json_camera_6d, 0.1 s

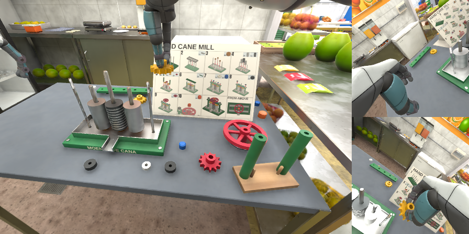R -41 -161 428, 0 81 58, 5 -58 81, 17, tips 22 41 152, 33 77 154, 8 78 154. L -534 -128 486, 0 80 60, -38 55 -74, 62, tips 21 -17 153, 34 -99 155, 9 -99 154. Base. Head 8 36. Camera 396, 0 -81 -59
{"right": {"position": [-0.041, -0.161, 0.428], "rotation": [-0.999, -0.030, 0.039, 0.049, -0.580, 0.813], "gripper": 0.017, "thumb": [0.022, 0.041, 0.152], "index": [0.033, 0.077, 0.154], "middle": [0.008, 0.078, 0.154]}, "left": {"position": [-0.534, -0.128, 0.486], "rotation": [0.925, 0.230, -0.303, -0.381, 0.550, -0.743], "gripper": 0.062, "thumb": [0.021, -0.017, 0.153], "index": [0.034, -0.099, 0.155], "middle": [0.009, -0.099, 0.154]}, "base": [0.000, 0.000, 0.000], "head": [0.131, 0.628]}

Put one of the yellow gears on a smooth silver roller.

{"right": {"position": [-0.094, -0.149, 0.424], "rotation": [-0.996, -0.051, 0.067, 0.084, -0.579, 0.811], "gripper": 0.002, "thumb": [0.022, 0.059, 0.146], "index": [0.032, 0.068, 0.151], "middle": [0.009, 0.069, 0.150]}, "left": {"position": [-0.534, -0.128, 0.486], "rotation": [0.925, 0.230, -0.304, -0.381, 0.551, -0.743], "gripper": 0.062, "thumb": [0.021, -0.017, 0.153], "index": [0.034, -0.099, 0.154], "middle": [0.009, -0.100, 0.154]}, "base": [0.000, 0.000, 0.000], "head": [0.134, 0.628]}
